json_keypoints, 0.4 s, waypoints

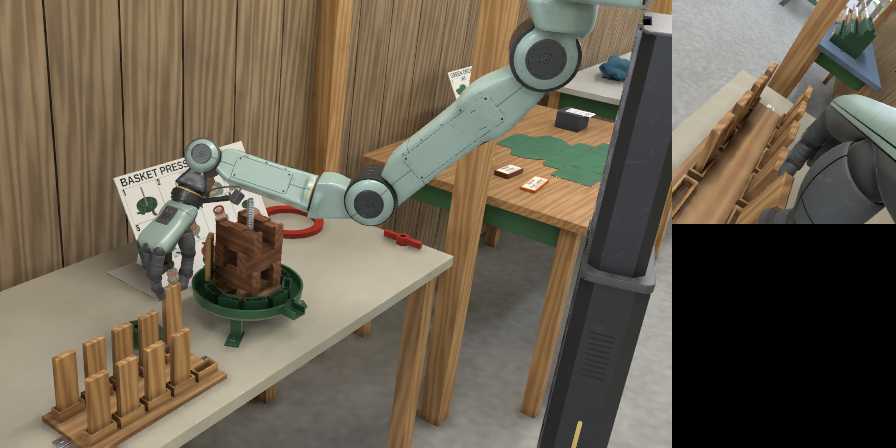R 679 234 176, -8 2 -100, 28 96 0, 20, tips 20 30 148, 20 84 150, 8 53 77, -13 51 68. Base. Camera -31 1373 930, 29 -86 -41, -93 -35 8
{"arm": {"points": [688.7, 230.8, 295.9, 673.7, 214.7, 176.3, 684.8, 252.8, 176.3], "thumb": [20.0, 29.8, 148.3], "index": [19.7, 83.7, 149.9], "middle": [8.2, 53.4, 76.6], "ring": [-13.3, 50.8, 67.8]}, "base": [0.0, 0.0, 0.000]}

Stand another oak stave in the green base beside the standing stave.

{"arm": {"points": [758.4, 108.4, 351.0, 745.2, 99.8, 231.5, 752.0, 123.1, 231.5], "thumb": [20.9, 41.1, 146.1], "index": [21.6, 72.9, 147.8], "middle": [8.2, 53.4, 76.5], "ring": [-13.3, 50.8, 67.7]}, "base": [-0.1, 0.0, -0.001]}
